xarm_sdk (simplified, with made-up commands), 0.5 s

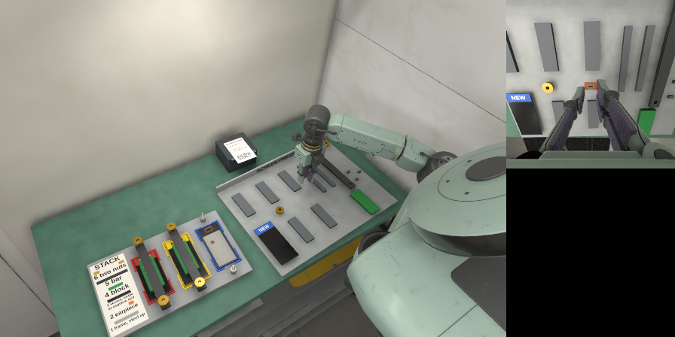R 642 -135 104, 1 0 -100, 1 -100 0, 20. Base. Camera 62 479 1021, 56 -39 -73, -53 -84 4
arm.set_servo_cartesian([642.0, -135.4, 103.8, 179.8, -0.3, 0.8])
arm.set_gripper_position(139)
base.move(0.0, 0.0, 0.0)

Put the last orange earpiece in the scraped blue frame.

arm.set_servo_cartesian([649.4, -12.9, 103.6, 180.1, 0.0, -0.2])
arm.set_gripper_position(128)
base.move(0.0, -0.1, 0.0)
